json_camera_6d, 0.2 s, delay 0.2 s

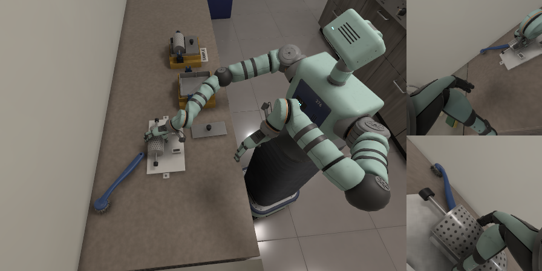R -226 25 1059, -30 54 79, -95 -8 -30, 81, tips 12 -11 103, 18 88 105, 4 89 105. L 160 57 784, 1 54 84, 86 -44 27, 81, tips 13 10 103, 18 -89 104, 3 -89 105. Base. Camera 950, -1 -54 -84
{"right": {"position": [-0.226, 0.025, 1.059], "rotation": [0.096, 0.840, -0.534, -0.949, -0.084, -0.304], "gripper": 0.081, "thumb": [0.012, -0.011, 0.103], "index": [0.018, 0.088, 0.105], "middle": [0.004, 0.089, 0.105]}, "left": {"position": [0.160, 0.057, 0.784], "rotation": [-0.514, -0.716, 0.472, 0.857, -0.438, 0.270], "gripper": 0.081, "thumb": [0.013, 0.010, 0.103], "index": [0.018, -0.089, 0.104], "middle": [0.003, -0.089, 0.105]}, "base": [0.000, 0.000, 0.000]}

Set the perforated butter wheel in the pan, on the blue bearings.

{"right": {"position": [-0.227, 0.024, 1.060], "rotation": [0.096, 0.840, -0.534, -0.949, -0.085, -0.305], "gripper": 0.081, "thumb": [0.012, -0.011, 0.103], "index": [0.018, 0.089, 0.104], "middle": [0.004, 0.089, 0.105]}, "left": {"position": [0.160, 0.057, 0.784], "rotation": [-0.515, -0.716, 0.472, 0.857, -0.439, 0.269], "gripper": 0.081, "thumb": [0.013, 0.010, 0.103], "index": [0.018, -0.089, 0.104], "middle": [0.003, -0.089, 0.105]}, "base": [0.000, 0.000, 0.000]}
